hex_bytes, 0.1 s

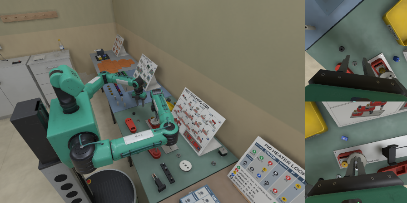R 2 818 942, 1 100 -1, 38 -1 -93, 9. L -138 801 1087, 0 100 0, 93 0 -37, 41. Base. Camera 1713, -3 58 81, 100 4 0

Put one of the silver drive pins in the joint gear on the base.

7FC7FA802800800800FFF800800800800800800A1A800800800
